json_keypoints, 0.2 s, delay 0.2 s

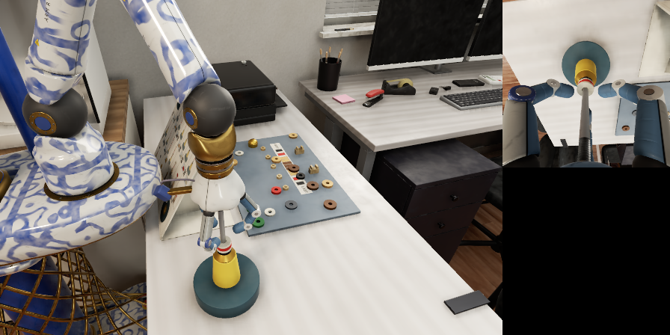R 338 -255 165, 1 0 -100, 57 82 0, 39, tips 0 -28 132, 24 14 133, -24 14 133. Base. Camera 284 -670 607, 21 79 -57, 96 -27 -1
{"arm": {"points": [336.8, -254.5, 285.1, 320.8, -279.4, 165.1, 354.7, -230.7, 165.2], "thumb": [0.0, -28.0, 132.2], "index": [23.8, 13.7, 132.9], "middle": [-23.8, 13.8, 132.6]}, "base": [0.0, 0.0, 0.000]}

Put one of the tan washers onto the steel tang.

{"arm": {"points": [336.8, -254.5, 302.3, 320.6, -279.9, 182.3, 355.2, -230.2, 182.4], "thumb": [0.0, -27.8, 132.2], "index": [23.8, 13.6, 132.9], "middle": [-23.8, 13.7, 132.6]}, "base": [0.1, 0.1, 0.000]}
